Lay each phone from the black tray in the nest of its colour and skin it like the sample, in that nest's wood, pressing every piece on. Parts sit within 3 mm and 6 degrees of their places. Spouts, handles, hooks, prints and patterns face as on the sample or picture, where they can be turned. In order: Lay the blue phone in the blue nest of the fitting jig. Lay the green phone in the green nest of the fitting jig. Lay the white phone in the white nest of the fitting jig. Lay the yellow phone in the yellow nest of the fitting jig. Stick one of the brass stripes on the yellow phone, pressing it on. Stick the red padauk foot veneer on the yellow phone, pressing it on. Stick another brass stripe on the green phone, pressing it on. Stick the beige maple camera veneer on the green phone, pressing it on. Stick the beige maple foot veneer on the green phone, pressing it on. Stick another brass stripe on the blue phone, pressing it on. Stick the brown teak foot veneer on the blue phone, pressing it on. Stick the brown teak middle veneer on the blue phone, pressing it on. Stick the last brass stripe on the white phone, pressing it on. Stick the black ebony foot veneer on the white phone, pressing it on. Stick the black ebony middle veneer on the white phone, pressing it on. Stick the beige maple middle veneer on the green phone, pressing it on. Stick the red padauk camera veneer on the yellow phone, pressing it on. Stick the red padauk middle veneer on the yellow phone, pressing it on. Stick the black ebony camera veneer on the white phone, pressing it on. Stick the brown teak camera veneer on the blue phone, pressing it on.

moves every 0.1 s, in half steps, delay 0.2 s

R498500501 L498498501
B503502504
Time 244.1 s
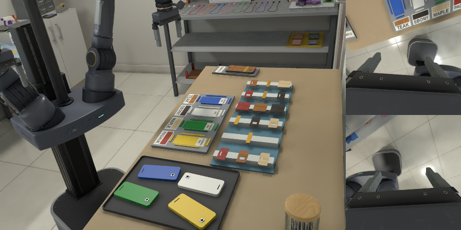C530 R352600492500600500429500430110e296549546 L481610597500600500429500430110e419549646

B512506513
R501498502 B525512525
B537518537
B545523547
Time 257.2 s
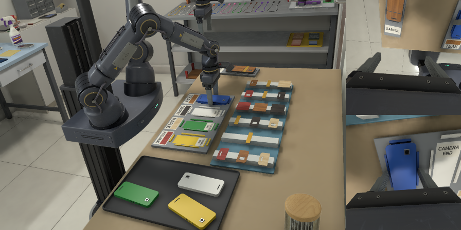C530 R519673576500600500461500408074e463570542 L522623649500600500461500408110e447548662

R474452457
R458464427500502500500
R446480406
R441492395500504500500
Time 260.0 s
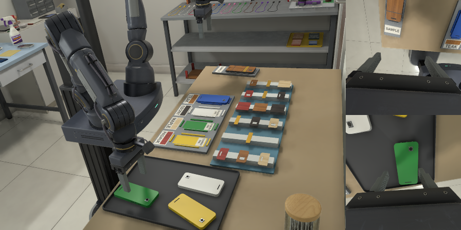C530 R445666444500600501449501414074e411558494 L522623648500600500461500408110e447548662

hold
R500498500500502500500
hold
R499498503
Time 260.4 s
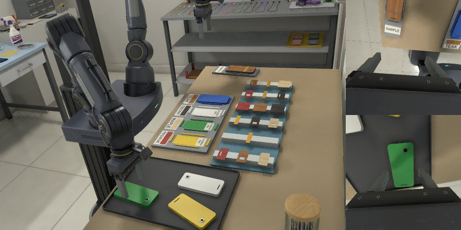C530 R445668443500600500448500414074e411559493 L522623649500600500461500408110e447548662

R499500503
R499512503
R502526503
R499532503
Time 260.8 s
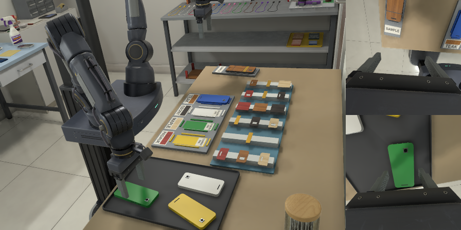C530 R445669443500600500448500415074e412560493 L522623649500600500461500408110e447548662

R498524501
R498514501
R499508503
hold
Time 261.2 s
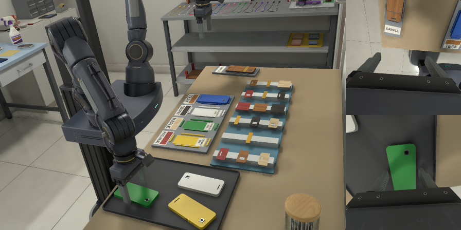C530 R445674443500600500448500415074e414562490 L522623648500600500461500408110e447548662

R498500501
R498498501500500500483
hold
hold
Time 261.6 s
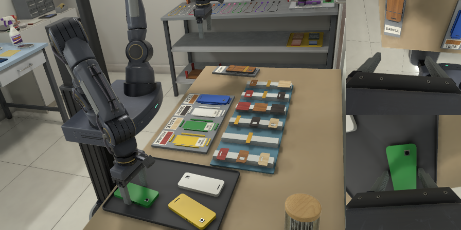C530 R445675443500600500448500415074e414562490 L522623649500600500461500408110e447548662

hold
R498496501
R498484501
R499468503500500500492
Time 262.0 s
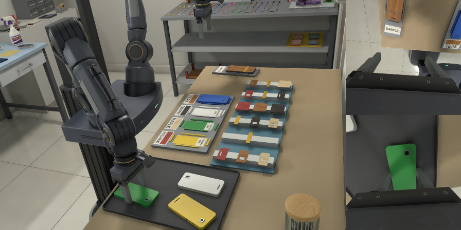C530 R445675443500600500448500415063e414562490 L522623648500600500461500408110e447548662

R506454513
R517448529500498500500
R533456555
R545470578500496500500
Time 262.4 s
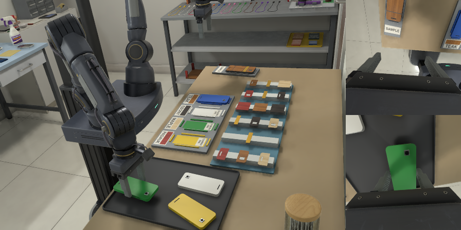C530 R447667446500600500448500414063e411558495 L522623648500600500461500408110e447548662

R556484590
R557494592500496500500
R556498593500496500500
R554500591500496500500
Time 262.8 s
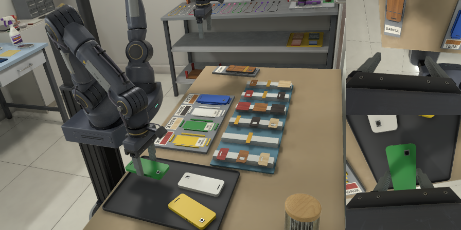C530 R458663464500600500451500413063e411554501 L522623649500600500461500408110e447548662

R557498594502496499500
R554498591502494499500
R556498593
R556498593500496500500
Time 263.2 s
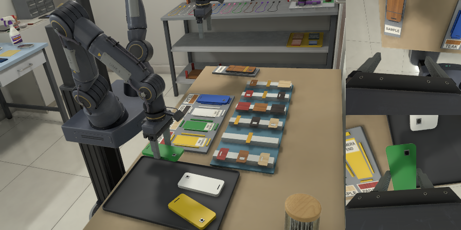C530 R468663480500600500453500412063e414553504 L522623649500600500461500408110e447548662

R556498590500494500500
R557498592
R556498593502496499500
R554498591502496499500e547508516
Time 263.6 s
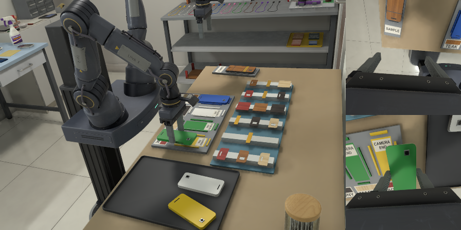C530 R482663502499600500456499410063e423553508 L522623649500600500461500408110e447548662

R554502591500496500500e552510520
R555506588500496500500
R545514573501496497500
R535520559501496497500
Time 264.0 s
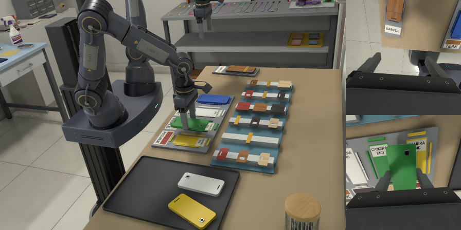C530 R494664521499600500459499409063e434555513 L522623649500600500461500408110e447548662

R519524535
R507520514500498500500
R499512503
hold
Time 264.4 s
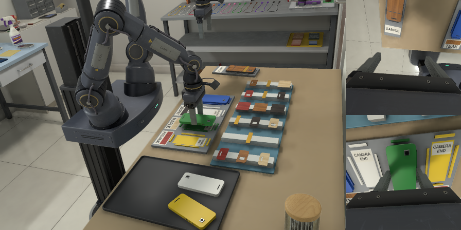C530 R499669529500600500461500408063e442558516 L522623649500600500461500408110e447548662

hold
hold
R498506497
R499514496
R499516498
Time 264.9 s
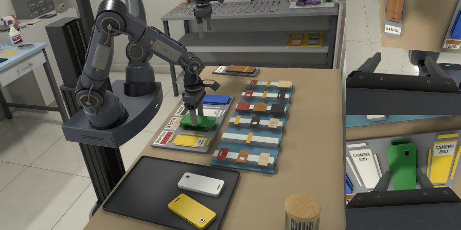C530 R499670529500600500461500408063e443558516 L522623649500600500461500408110e447548662

R499514498
R497508499
R497506499
hold
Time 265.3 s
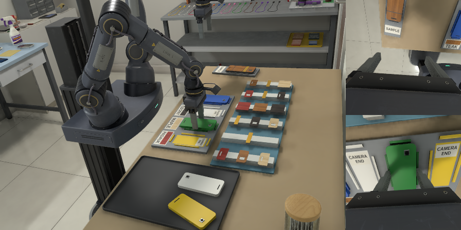C530 R499673529500600500461500408063e444559516 L522623649500600500461500408110e447548662

R497502499500500500511
hold
hold
hold
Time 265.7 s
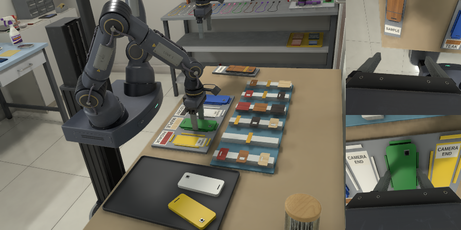C530 R499673529500600500461500408063e445560516 L522623649500600500461500408110e447548662

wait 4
R498502501
hold
hold
R498486501
R498470497
R498454479
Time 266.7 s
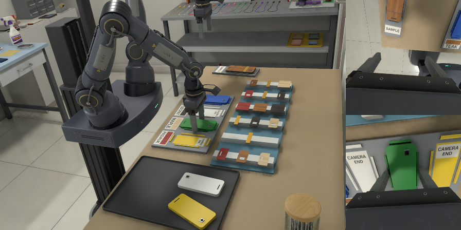C530 R499673529500600500461500408074e444560516 L522623649500600500461500408110e447548662

R495452457
R494464427500502500500
R493480401500504500500
R493492389
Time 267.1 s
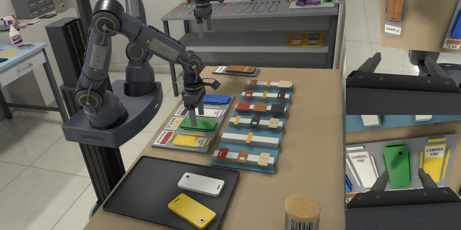C530 R499664521500600500461500408074e438557513 L522623649500600500461500408110e447548662

R491498390500502500500
R492498392500502500500
R492498392500504500500
R492500387
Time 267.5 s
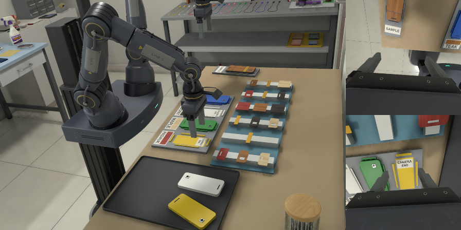C530 R498663498500600500459500409074e434559505 L522623649500600500461500408110e447548662

R492500392500504500500
R492498392
R492498392497504499500
R493502394
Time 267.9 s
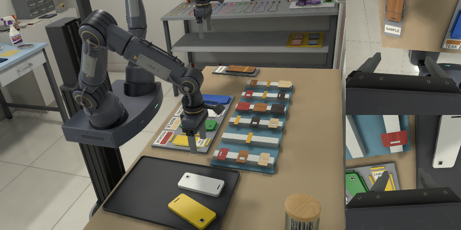C530 R497663477500600501457501410074e434562499 L522623649500600500461500408110e447548662

R493504396500502500500
R494510405500502500500
R494516427
R497518456499502498500
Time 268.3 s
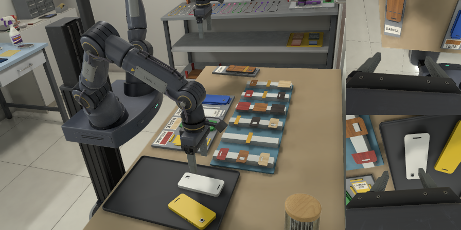C530 R495664455500600501455500411074e435568492 L522623649500600500461500408110e447548662

R497518478
R499510496
R497502499498502501500
hold
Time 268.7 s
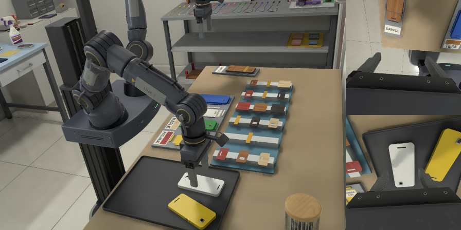C530 R495668446500600500454500411074e437574487 L522623649500600500461500408110e446548662

hold
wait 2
R499498503
hold
R499498503
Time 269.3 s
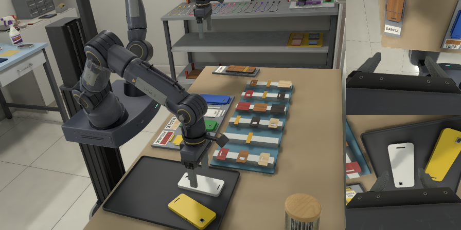C530 R495668446500600500453500412074e438574487 L522623649500600500461500408110e447548662

hold
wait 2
R498514501
R498528501
R498530501
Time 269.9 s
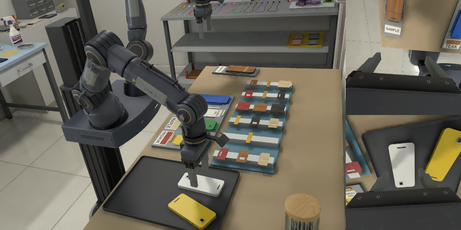C530 R495668447500600500453500412074e438574487 L522623649500600500461500408110e447548662

R500524500
R498516501
R498508501500500500483
R498502501
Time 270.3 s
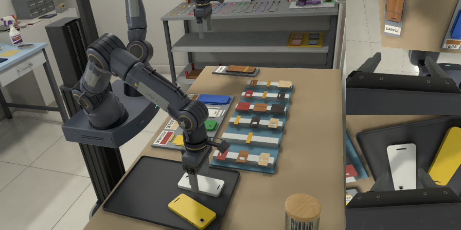C530 R495674447500600500453500412074e439577486 L522623649500600500461500408110e447548662

hold
hold
hold
hold
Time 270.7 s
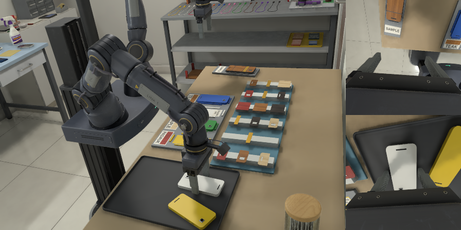C530 R495675447500600500453500412063e440577485 L522623649500600500461500408110e447548662

R498496501
R498484501499500498492
R499468503499496498500
R500452514500480500500
R502446532500464500500
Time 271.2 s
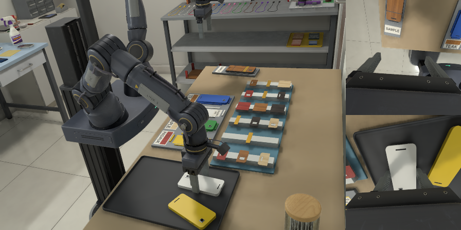C530 R495673447500600500453500411063e439575486 L522623648500600500461500408110e447548662

R507454560500450500500
R509470585500442500500
R512484600500434500500
R513492605500428500500
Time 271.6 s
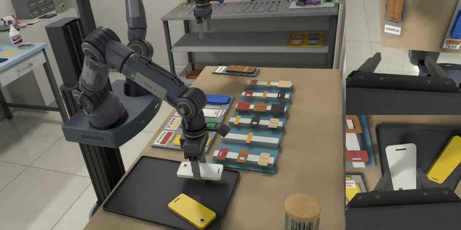C530 R496664455500600500480500402063e435569490 L522623649500600500461500408110e446548662

R511498601501424502500
R512498603501420502500
R512498603500418500500e500494507
R513498605500414500500
